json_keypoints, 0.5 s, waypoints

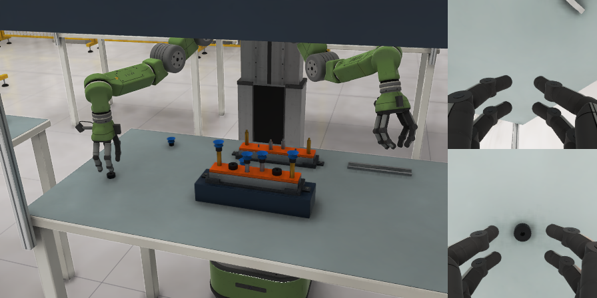R 587 -374 53, 0 0 -100, -97 -26 0, 56, tips 18 -36 147, 18 36 146, -18 36 146, -18 -36 146. L 420 500 153, 37 22 -91, -50 87 0, 25, tips 18 21 147, 18 -20 147, -18 -21 147, -18 21 147. Base. Camera 1749 444 726, -85 -31 -42, -32 95 -3
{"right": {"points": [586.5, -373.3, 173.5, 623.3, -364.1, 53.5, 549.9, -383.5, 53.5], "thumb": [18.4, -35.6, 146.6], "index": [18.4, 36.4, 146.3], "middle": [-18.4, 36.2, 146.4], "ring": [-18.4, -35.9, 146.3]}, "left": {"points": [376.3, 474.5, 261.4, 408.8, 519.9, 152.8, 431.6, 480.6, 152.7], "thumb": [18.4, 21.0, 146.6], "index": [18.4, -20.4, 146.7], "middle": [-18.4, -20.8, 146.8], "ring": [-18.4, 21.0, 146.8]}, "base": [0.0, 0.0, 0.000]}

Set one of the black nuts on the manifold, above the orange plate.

{"right": {"points": [587.4, -372.5, 137.0, 611.8, -366.3, 17.0, 562.8, -379.3, 17.1], "thumb": [18.4, -22.8, 146.6], "index": [18.4, 24.5, 146.4], "middle": [-18.4, 24.4, 146.5], "ring": [-18.4, -24.1, 146.4]}, "left": {"points": [376.2, 474.6, 261.4, 408.8, 519.9, 152.8, 431.5, 480.6, 152.7], "thumb": [18.4, 20.5, 146.8], "index": [18.4, -20.8, 146.8], "middle": [-18.4, -21.4, 147.2], "ring": [-18.4, 20.7, 146.9]}}
